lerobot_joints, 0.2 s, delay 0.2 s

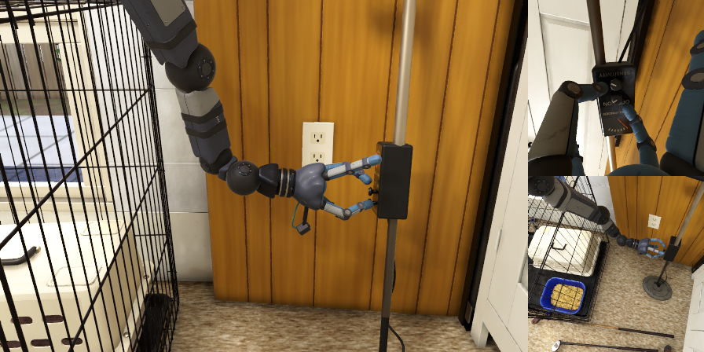R joints -115 22 2 61 33 -1, 58 459 416, 38 91 -14, -72 39 58, 38, tips 0 -27 147, 115 0 128, 0 27 146, -115 0 129. Torso joints 207. Base. Camera 752 -51 791, -86 35 -37, 39 92 -2
{"j1.pos": -115.1, "j2.pos": 22.3, "j3.pos": 2.1, "j4.pos": 61.0, "j5.pos": 33.4, "j6.pos": -0.7, "grip.pos": 25, "thumb_x.pos": 0.0, "thumb_y.pos": -27.1, "thumb_z.pos": 146.7, "index_x.pos": 115.2, "index_y.pos": 0.0, "index_z.pos": 128.4, "middle_x.pos": 0.1, "middle_y.pos": 26.8, "middle_z.pos": 146.5, "ring_x.pos": -114.9, "ring_y.pos": 0.0, "ring_z.pos": 128.9, "t1.pos": 206.6, "forward.pos": 0.0, "left.pos": 0.0, "turn_left.pos": 0.0}

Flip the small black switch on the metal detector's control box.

{"j1.pos": -116.5, "j2.pos": 20.8, "j3.pos": 4.8, "j4.pos": 61.9, "j5.pos": 31.9, "j6.pos": -1.7, "grip.pos": 25, "thumb_x.pos": 0.0, "thumb_y.pos": -27.1, "thumb_z.pos": 146.8, "index_x.pos": 113.8, "index_y.pos": 0.0, "index_z.pos": 129.1, "middle_x.pos": -0.1, "middle_y.pos": 27.1, "middle_z.pos": 146.9, "ring_x.pos": -115.0, "ring_y.pos": 0.0, "ring_z.pos": 128.2, "t1.pos": 206.6, "forward.pos": 0.1, "left.pos": -0.3, "turn_left.pos": 0.0}
